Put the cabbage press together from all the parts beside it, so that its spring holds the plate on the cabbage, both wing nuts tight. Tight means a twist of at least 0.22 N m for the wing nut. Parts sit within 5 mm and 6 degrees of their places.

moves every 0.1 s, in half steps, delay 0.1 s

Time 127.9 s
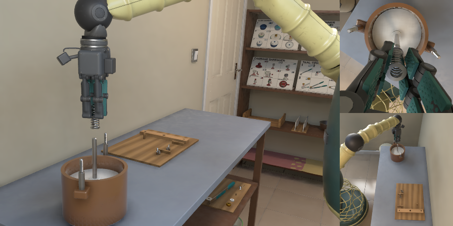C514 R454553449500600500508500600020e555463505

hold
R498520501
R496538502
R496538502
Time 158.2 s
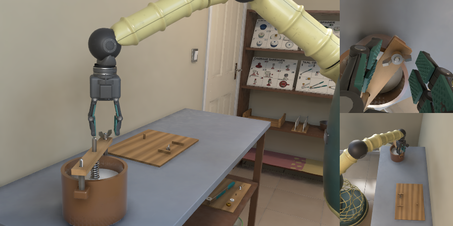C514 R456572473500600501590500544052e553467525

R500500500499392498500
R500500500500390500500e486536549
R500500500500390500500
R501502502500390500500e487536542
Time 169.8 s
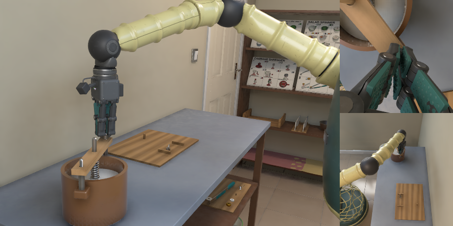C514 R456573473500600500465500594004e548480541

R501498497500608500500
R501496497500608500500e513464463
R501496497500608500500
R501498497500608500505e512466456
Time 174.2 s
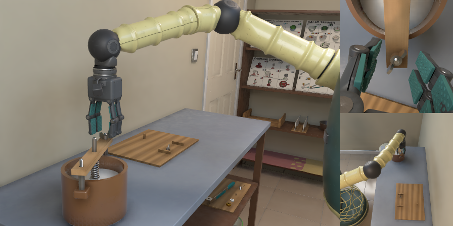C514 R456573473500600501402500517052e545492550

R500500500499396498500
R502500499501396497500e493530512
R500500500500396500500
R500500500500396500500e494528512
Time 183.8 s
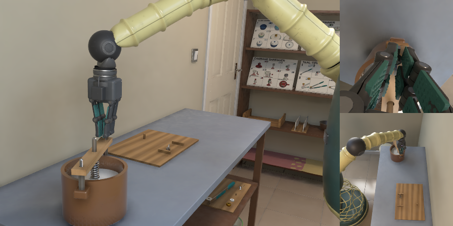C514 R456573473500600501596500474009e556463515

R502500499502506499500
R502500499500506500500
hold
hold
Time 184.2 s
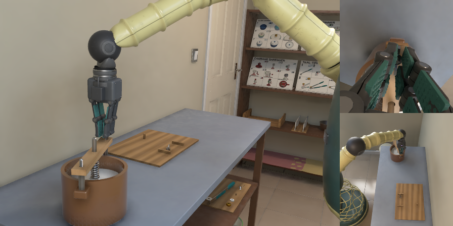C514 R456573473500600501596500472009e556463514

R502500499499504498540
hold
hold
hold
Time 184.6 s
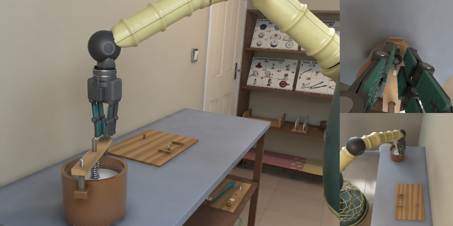C514 R456573473501600501596500471038e556463514

hold
hold
R501484502
R502456504500496500500
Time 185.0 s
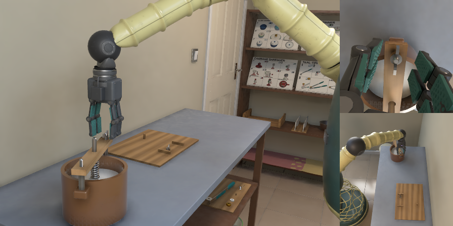C514 R456573473501600501596499470050e556462514

R511440523e525470528
R529444555498498501500e538458551
R542466582498498501500e545456565
R548492595500496500500e542464569
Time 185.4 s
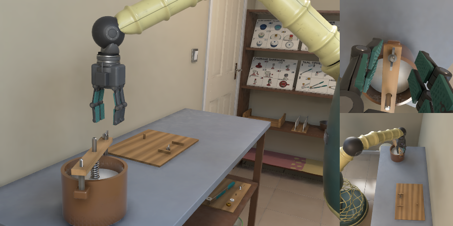C514 R460562481500600500596500472049e564454524

R548514595e536474569
R547528593e532482567
R547536593500498500500e529490564
R547540593e526494563
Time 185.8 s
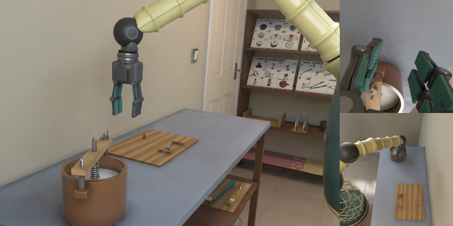C514 R471566502500600500597500474049e571449539

R545544589500498500500e522498560
R544546587501498497500e521502557
R544548587501498497500e520506555
R543548590500498500500e521506557
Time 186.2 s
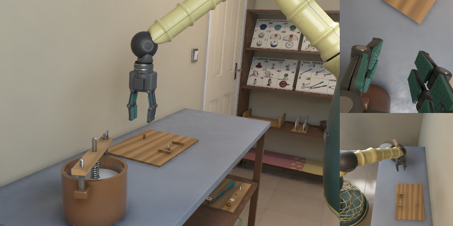C514 R481576522500600500597500476049e576450552

R545548589e522508556
R545548589502498499500e522510556
R544548587e520512555
R545548589502498499500e522514554
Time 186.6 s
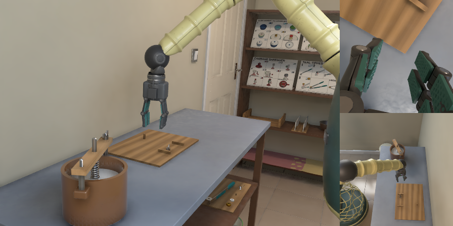C514 R491586542500600500597500478049e581452565

R544550587500498500500e521516552
R542552582500498500500e518520551
R533552568e508522540
R523550542502498499500e496522524
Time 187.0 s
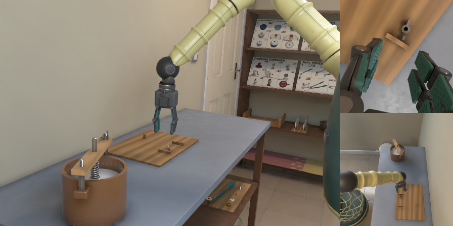C514 R500598560500600499598500479049e585457576

R512536521
hold
R500500500
hold
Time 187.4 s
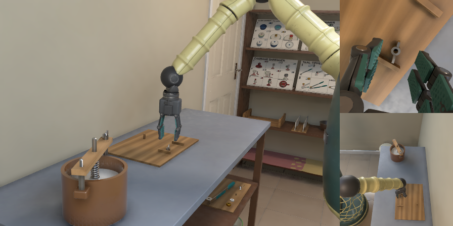C514 R503604565500600500598500480050e584459578

hold
R498522501500500500466
R498540501500498500500
R500546500
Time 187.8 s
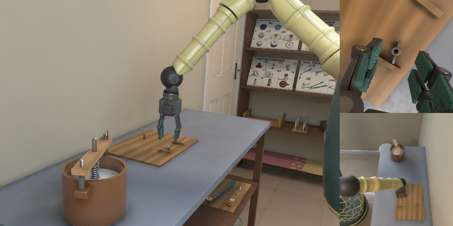C514 R502607565500600500598500480043e581461577

R500538500
R502522499
hold
hold
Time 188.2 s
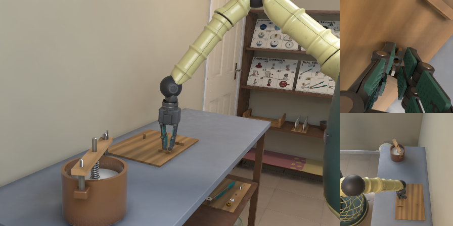C514 R502614565500600500598500481015e578464577

R500498500500500500484
hold
hold
hold
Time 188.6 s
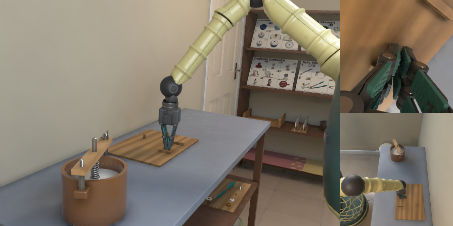C514 R502614565500600500598500481003e578464577

R499496498
R499472498e517488507
R498442496e533472509
R498416486500494500500e540462501
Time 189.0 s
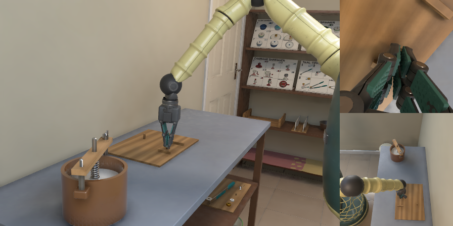C514 R502607565500600500598500481003e582460578

R492406469500486500500e539460493
R478414444500480500500e522468481
R470430424499480498500e501478471
R464448411499480498500e485484460
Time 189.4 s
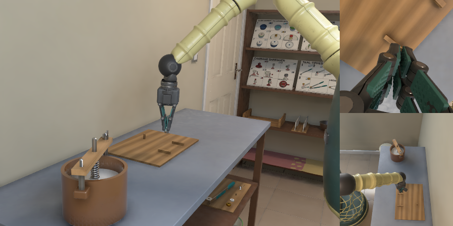C514 R498589554500600500600500493003e587453574

R463458405500482500500e477490458
R463464405500484500500e472494456
R463464405500484500500e472496456
R462466403498482501500
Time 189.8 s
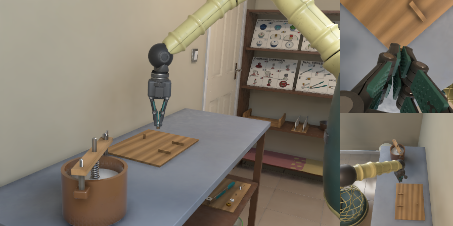C514 R490581533500600501600500507003e581451563

R462466403498482501500
R462464403500484500500e472502451
R464464402500484500500e471504454
R462464403498482501500e470506452
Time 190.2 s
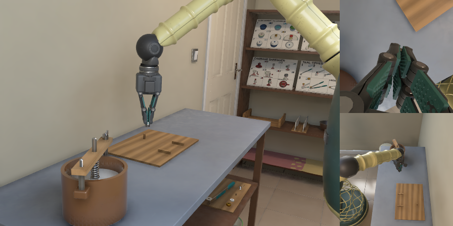C514 R481573511500600501598499520003e575451552

R462464403498482501500e471508449
R462466403500482500500e470510448
R461466401500482500500e467512445
R461470401498484501500e469514444
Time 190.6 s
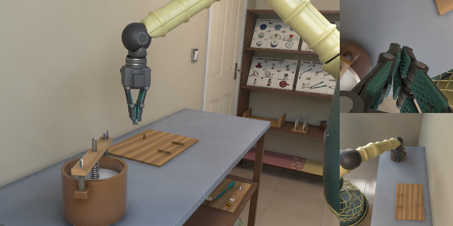C514 R473565490501600501594499533003e568453540

R463474400498484501500e467518440
R463476400501484502500e468522438
R461480401501484502500e466526434
R460488399498484501500e464534431
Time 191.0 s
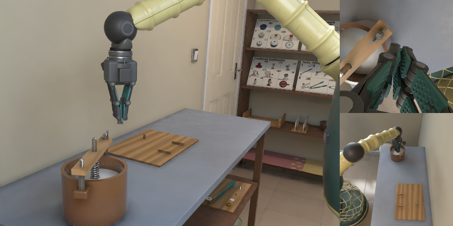C514 R464560468500600501590499544003e560459526

R459490397498486501500e463538429
R459494397500484500500e463544427
R460496399501482502500e464546424
R462502398499482503500e467552423
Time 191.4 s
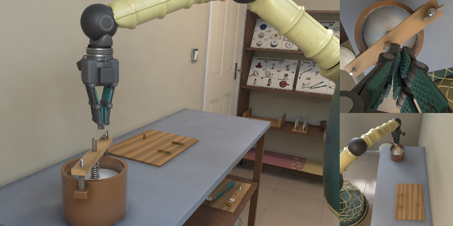C514 R455558446501600501583499555003e551468509

R465504404499482503500e472554423
R471510425498484501500
R480514450498490501500
R491510478
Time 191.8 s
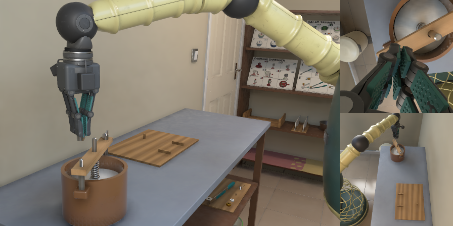C514 R448560429501600500577499564003e546479495

hold
R501498502
hold
R501502497
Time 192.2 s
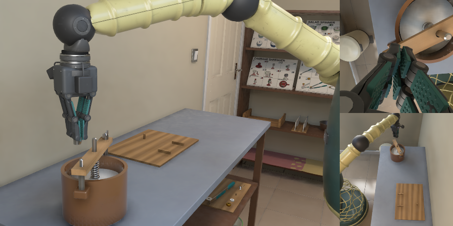C514 R448561428500600500577500564003e546480495

R508512489
R517524481
R516530483e494510505
R510528489e485520516
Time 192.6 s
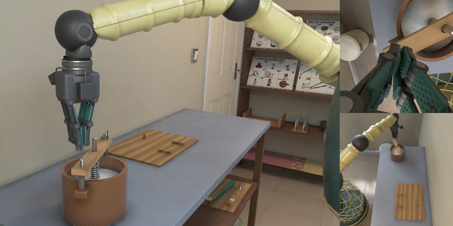C514 R451565425500600500577500564003e545481494

R503518496e488516512
R502506499500500500500e495506504
hold
hold
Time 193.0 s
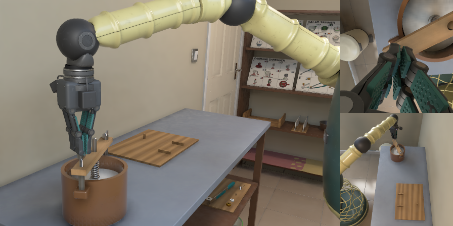C514 R451567424500600500577500564003e544483496

hold
R501504502
R504508500
R504510498
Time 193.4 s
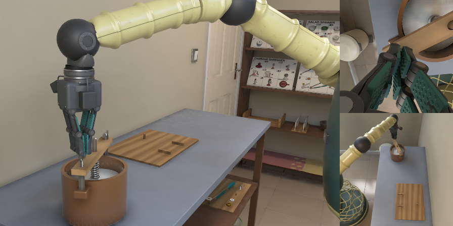C514 R452568424500600500576500564003e544482496

R502510499
R502514499
R502514499
R503512501
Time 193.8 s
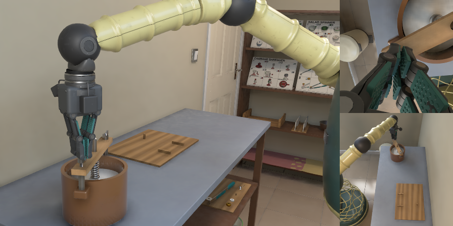C514 R451571424500600500576500564003e544483496

R503510501
hold
hold
R502504499502540499500
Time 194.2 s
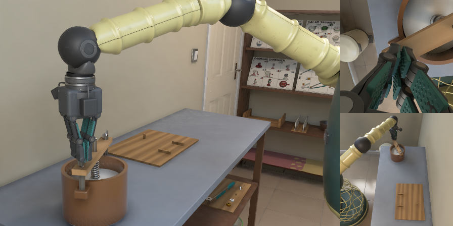C514 R451571424500600500576500564003e544483496

R502504499502582499500e507492481
R502502499500594500500e501500497
R501502502500590500500e498502501
R501502502500588500500e500500500
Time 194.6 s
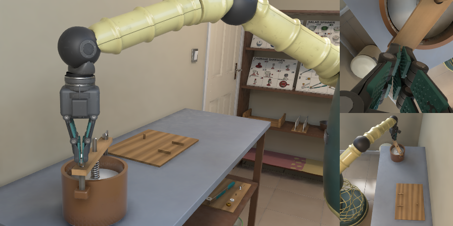C514 R452571424500600500600500506003e544483494

R500500500500588500500e502496495
R500500500500566500500e501498497
R500500500500530500500
hold
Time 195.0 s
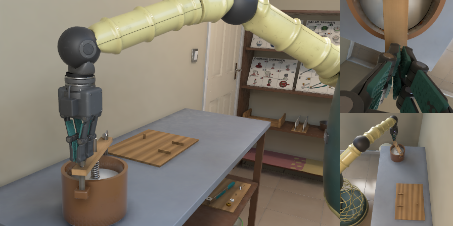C514 R452572424500600500592500461003e545482494

hold
R500500500500500500540
R500500500500500500540
R500500500500500500540
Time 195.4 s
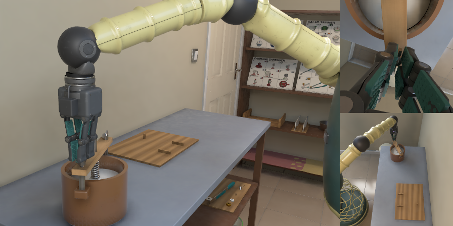C514 R452572424500600500592500461031e545482494

R500500500500500500520
hold
hold
R500500500500490500500
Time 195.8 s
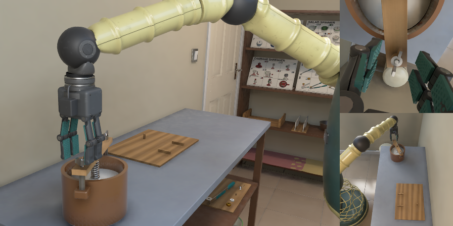C514 R452572424500600500592500461051e545482494

R500498500500450500500
R500498500500412500500e488520526
R501500502500398500500
R501502502500394500500e485526529
